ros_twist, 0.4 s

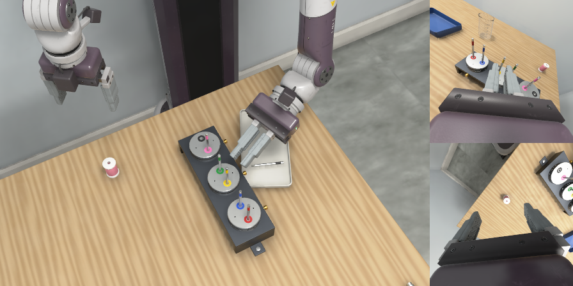R 359 -320 213, 0 0 -100, 44 90 0, 94. L 509 -64 114, 47 -80 -37, -83 -54 11, 16. Camera 1004 -222 983, -53 11 -84, 27 96 -4

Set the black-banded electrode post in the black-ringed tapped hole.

right_twist: {linear: {x: 0.001, y: 0.000, z: -0.001}, angular: {x: 0.00, y: 0.00, z: 0.00}}
right_gripper: {position: 0.094}
left_twist: {linear: {x: 0.007, y: 0.056, z: 0.004}, angular: {x: -0.28, y: 0.70, z: 1.58}}
left_gripper: {position: 0.016}
